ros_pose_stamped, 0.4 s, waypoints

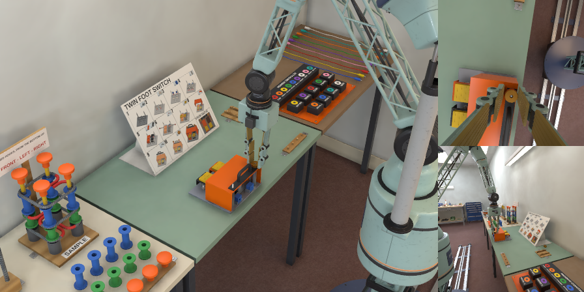R 541 133 129, -1 0 -100, -100 0 1, 32. Base. Camera -326 1623 1443, 46 -66 -59, -82 -58 1
pose: {position: {x: 0.5407, y: 0.1332, z: 0.1295}, orientation: {x: 0.707, y: -0.707, z: -0.002, w: 0.001}}
gripper: {position: 0.0324}
base: {forward: 0.0000, left: 0.0000, turn_left: 0.000}

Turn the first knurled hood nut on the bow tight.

pose: {position: {x: 0.5354, y: 0.1478, z: 0.1297}, orientation: {x: 0.705, y: -0.709, z: 0.000, w: -0.001}}
gripper: {position: 0.0319}
base: {forward: 0.0000, left: 0.0002, turn_left: 0.000}
